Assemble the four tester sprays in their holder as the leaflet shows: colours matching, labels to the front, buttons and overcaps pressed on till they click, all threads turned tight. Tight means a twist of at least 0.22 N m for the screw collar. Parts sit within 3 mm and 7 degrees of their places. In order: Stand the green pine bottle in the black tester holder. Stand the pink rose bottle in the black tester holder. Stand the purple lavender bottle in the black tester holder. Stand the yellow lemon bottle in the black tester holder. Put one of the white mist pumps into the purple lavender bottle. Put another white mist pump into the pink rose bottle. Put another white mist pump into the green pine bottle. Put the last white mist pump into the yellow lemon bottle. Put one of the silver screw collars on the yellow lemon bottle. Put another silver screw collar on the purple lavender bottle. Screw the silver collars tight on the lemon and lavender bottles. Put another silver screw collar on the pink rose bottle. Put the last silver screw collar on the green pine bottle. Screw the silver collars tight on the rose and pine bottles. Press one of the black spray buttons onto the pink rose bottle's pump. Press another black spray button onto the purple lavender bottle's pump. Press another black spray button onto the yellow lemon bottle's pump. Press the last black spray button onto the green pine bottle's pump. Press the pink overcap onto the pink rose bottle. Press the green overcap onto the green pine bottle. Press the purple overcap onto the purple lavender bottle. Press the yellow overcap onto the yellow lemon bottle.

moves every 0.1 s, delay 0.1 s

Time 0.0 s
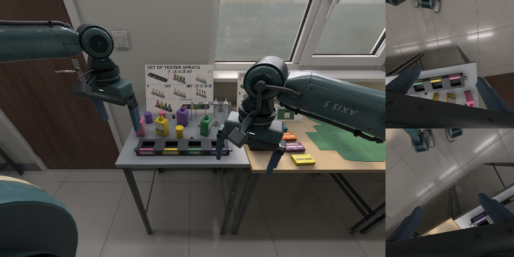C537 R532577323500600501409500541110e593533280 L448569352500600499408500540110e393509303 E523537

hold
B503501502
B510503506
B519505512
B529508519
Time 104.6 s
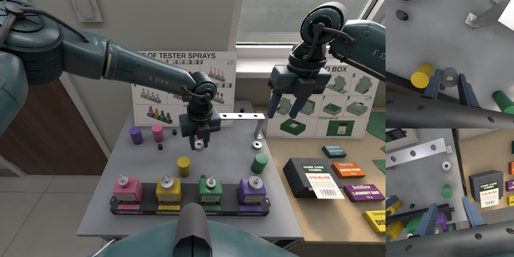C544 R561571343500600499600500499049e613535291 L503604339500600501597499525032e444516313 E500545

R502506534501489500500 L461481472499478500500
R502509523501492500500 L461480472499478501500
R502511511501495500500 L461480471499478501500
R501509503 L462481472499478500500
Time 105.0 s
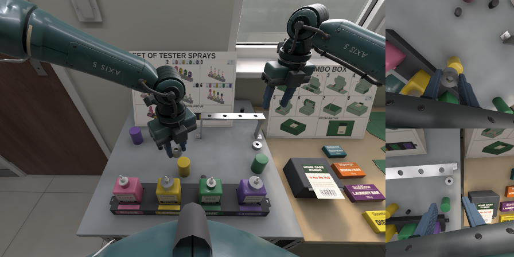C544 R562574356500600499599500515049e606536297 L487595327500600501583499556032e427503307 E500545

R500505500 L462480472499477500500e460484472
Re500498500 L462481472499478501500e456494472
R500499500 L461481472499478501500e451503471
L463483474499479500500e455504470
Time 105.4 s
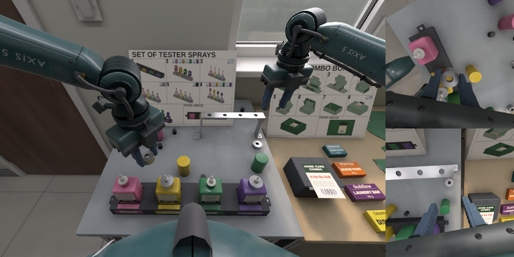C544 R562576356500600500599500515049e606536297 L472586316500600501563499578032e409495295 E500545

L469488478499482500500e461508472
L477496484499487501500e472513481
L486505491499492501500
L494508496
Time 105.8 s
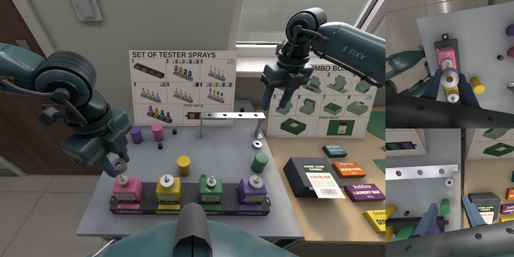C544 R562575356500600500599500515049e607535297 L458581306501600500538500592032e392499284 E500545

hold
hold
hold
R499512500 L500505500500499501500
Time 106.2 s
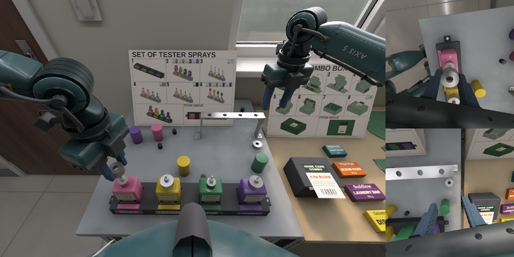C544 R562575356500600500599500515049e606535297 L457583305500600500537500593032e390500283 E500545

R499526500 L500510500500499502500
R500536500 L501513501500500502500
R500541500500499500500 L500513500e501509508
R500543499 L499513500e497513507
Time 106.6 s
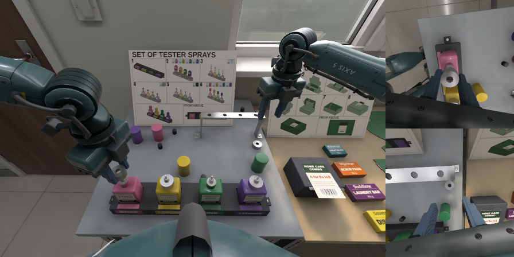C544 R562587356500600500599500515049e607539297 L457587305498600500536501593032e392501286 E500545

R499544499 L500513500e498514507
R500544499 L500511500e500509505
R500543500 L500509500
R500538500 L500507500
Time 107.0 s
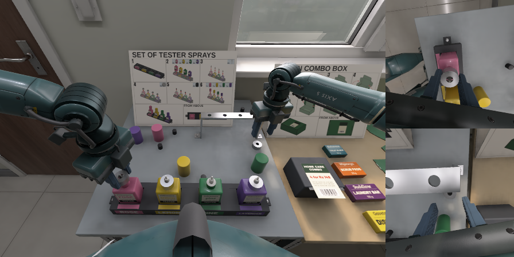C544 R562607356500600500599500516049e607548296 L457593305498600500536501593032e392506288 E500545

R500533499 L500505500e498508502
R501525500
R500516500
R500508500
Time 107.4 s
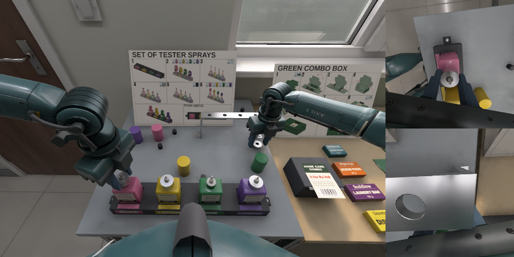C544 R562620356500600500599500516049e605554296 L457594305498600500536501593032e391508289 E500545

hold
hold
hold
R500500500500500500460
R500500500500500500460
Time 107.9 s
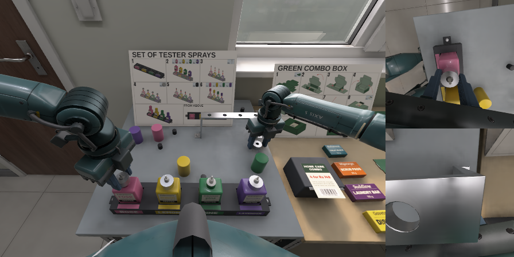C544 R562622356500600500599500516047e605554296 L457594305498600500536501593032e391508289 E500545

R500500500500500500460
R500500500500500500466
hold
hold
R499493500500497500500 L500502500500513500500
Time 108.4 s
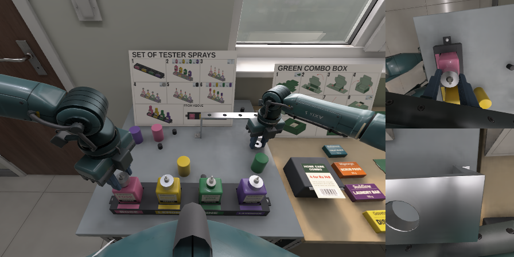C544 R562621356500600500599500516032e605554296 L457594305498600500536501593032e391508289 E500545

R498482499500491500500 L500502500500535500500
R493473494500480500500 L499502500499549500500
R485470484500467500500 L499502500499553501500e499502501
R477472476499459500500 L499502500499554501500
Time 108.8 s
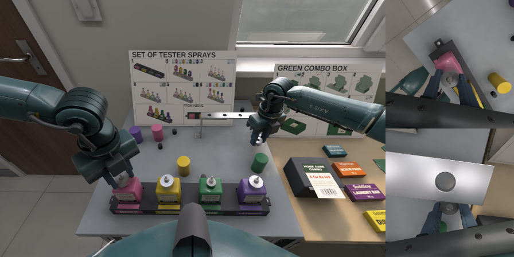C544 R560613354500600501592499538032e606551295 L457594305499600500579501561032e390510289 E500545

R473477472499457500500 L499502500499555501500
R471479471499456500500 L499502500499556501500e502503502
R471480470499456500500 L499502500499555501500
R471480470499457501500 L499502500499554502500
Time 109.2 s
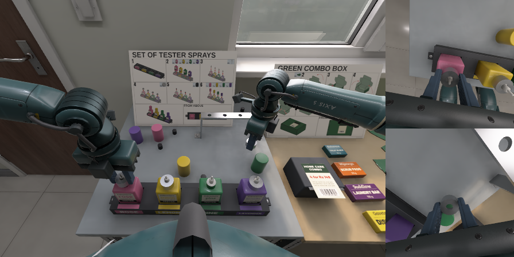C544 R548602342501600501549499587032e607547295 L457594305499600500598501482032e390511289 E500545

R471481471499457501500 L498502500499555502500e501501502
R470480471499456500500 L498502500499555501500
R470480470499456500500 L499502501500555501500
R471480470499456501500e486488511 L499502501500555501500e502502502
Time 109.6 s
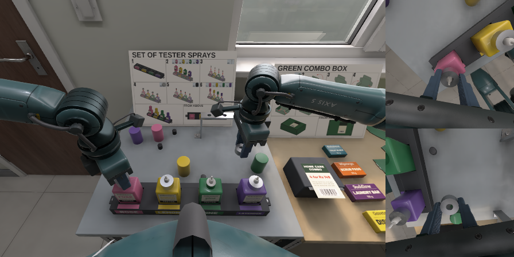C544 R534593328501600500483500599032e604544298 L457595305499600500554500416032e389512289 E500545

R472481471499457501500 L499502501500555501500
R471480471500456500500 L499502501499555501500
R471480471500456500500 L499502501499555501500e502501502
R473483472499460500500 L499502500500555501500
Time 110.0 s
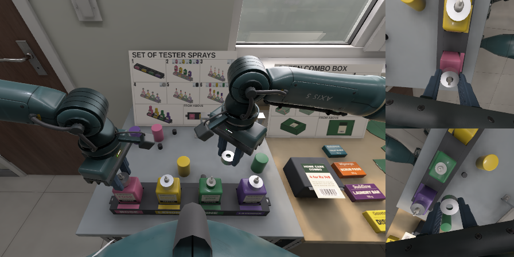C544 R521585315500600501425500566032e597539304 L457595305499600500474499403032e389514290 E500545

R476487475499465500500 L499502500500555501500
R481495482499473500500 L499502500499555501500e500501501
R489505490500484500500 L499502500499554501500
R496508496500492501500 L499502500499555502500
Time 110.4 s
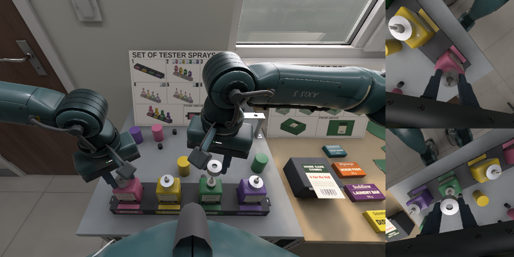C544 R512581306501600500403501523032e587536309 L457595305499600501411500454032e388515290 E500545

L499502500499555502500e502501502
R500501500 L499502500499554502500
L498502500499554502500
L498502501499555501500e501501501
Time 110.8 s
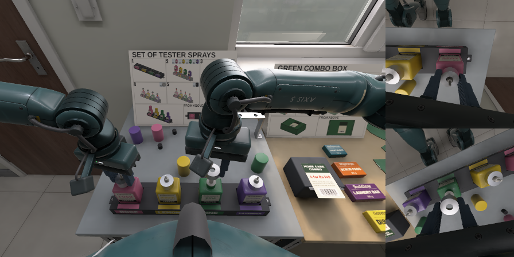C544 R511582305500600500402500519032e586538309 L457595305499600501406499534032e388515290 E500545

L498502501499555501500
L499502501500543502500
L499502501500521502500
hold
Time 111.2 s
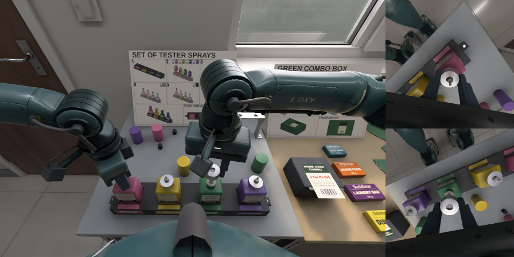C544 R511582305500600500402500519032e586538309 L457595305499600500448500586032e388516290 E500545

hold
R501505501
R501510502
R501513501
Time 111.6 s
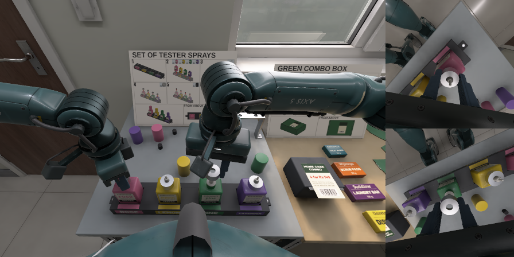C544 R512584305500600500402500519032e586538309 L457595305499600500450500586032e388516290 E500545

R500514500
R500514500
R500513501
R500511501
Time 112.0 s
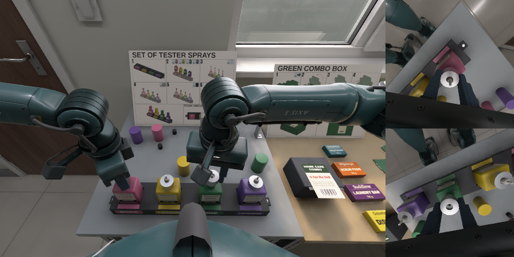C544 R512590305500600500402500519032e587542309 L457595305499600500450500586032e388516290 E500545

R500509500
R500506500
R500505500
hold
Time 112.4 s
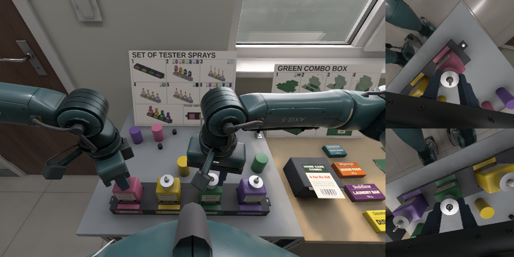C544 R512593305500600500402500519032e587544309 L457595305499600500450500586032e388516290 E500545

hold
L500500500500500500500
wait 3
R500502500500522500500 L499501501500500500511
R500502500500545500500 L499502501500496501500
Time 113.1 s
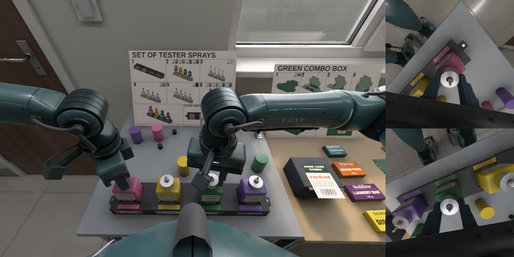C544 R512593305500600500402500519032e587544308 L457595305499600500450500586032e388516290 E500545

R500502500500553500500 L499501500501478501500
R500502500500553500500 L500500500501460500500
R500502499500553500500 L500500500501451499500e500498499
R500502499500553500500 L500500500501449500500
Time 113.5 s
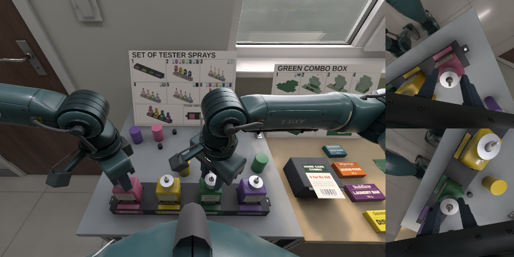C544 R512594305500600500440499580032e587545308 L457595305498600500425498566043e388517290 E500545

R500502499500553500500 L500500500501449500500
R500502499499554500500 L500500501501448500500e500498500
R500502499499554500500 L500500501501448499500
R500502500500553500500 L500500500501448499500e501496499
